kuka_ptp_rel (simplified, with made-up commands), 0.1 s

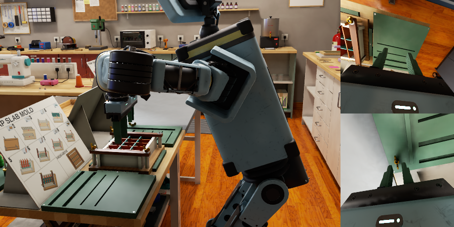R joints 97 59 -87 81 -97 79 -157, 533 -430 40, 0 -1 -100, -1 100 -1, 24. L joints 139 62 -113 136 -81 82 -109, 347 256 183, -1 0 -100, 0 100 0, 50. Torso joints 444. Base. Camera -27 1306 555, 19 -95 -26, -98 -19 -2

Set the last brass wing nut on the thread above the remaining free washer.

R: PTP_REL {A1 -0.67, A2 -0.01, A3 -0.02, A4 -0.35, A5 0.29, A6 -0.67, A7 -0.73}
